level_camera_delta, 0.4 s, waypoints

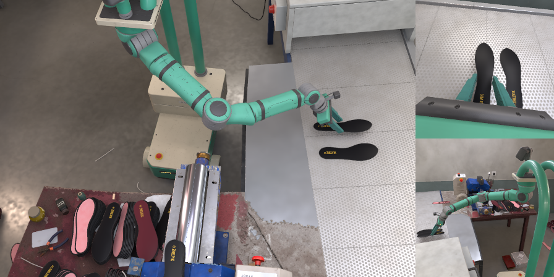R 430 1741 1068, 57 82 -5, -9 0 -100, 47. Camera 2582, -7 86 51, 100 8 0

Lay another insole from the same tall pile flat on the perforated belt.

R511538501500500499495
